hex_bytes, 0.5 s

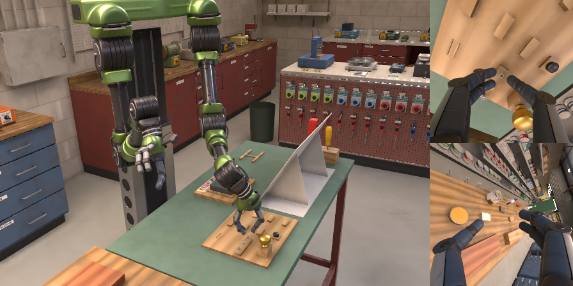R -191 501 992, 5 38 -92, -37 -85 -37, 60, tips 0 -39 145, 12 38 146, -12 38 146. L 99 836 1214, 0 100 0, 100 0 0, 18, tips 0 18 145, 12 -17 146, -12 -17 146. Base. Camera 1760, -1 38 93, 100 3 0

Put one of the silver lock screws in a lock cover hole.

8008008008008008008528008008008008008008008008008088069257EF7F5800DAF800800800800800800800800800800800800
